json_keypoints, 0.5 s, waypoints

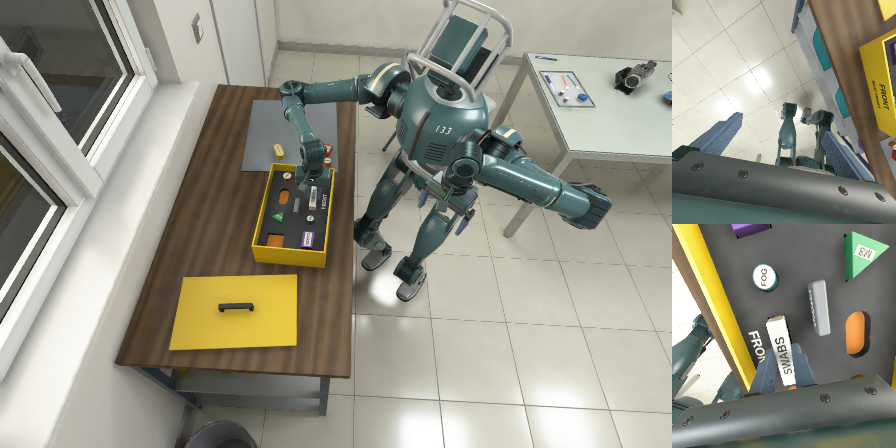R 417 -183 97, 0 1 -100, 65 -76 -1, 21. L 348 231 323, 0 0 -100, 0 -100 0, 110. Base. Camera 976 427 1107, -43 -38 -82, -71 71 4
{"right": {"points": [417.5, -183.9, 217.4, 403.7, -167.3, 97.5, 430.5, -198.8, 97.2]}, "left": {"points": [348.3, 230.8, 442.7, 348.4, 165.7, 322.7, 348.3, 295.7, 322.6]}, "base": [0.0, 0.0, 0.000]}

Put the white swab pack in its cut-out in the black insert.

{"right": {"points": [416.4, -183.5, 203.0, 404.3, -168.2, 82.9, 429.9, -197.7, 83.0]}, "left": {"points": [348.3, 230.8, 442.2, 348.4, 165.8, 322.2, 348.3, 295.8, 322.2]}, "base": [0.3, 0.3, 0.000]}
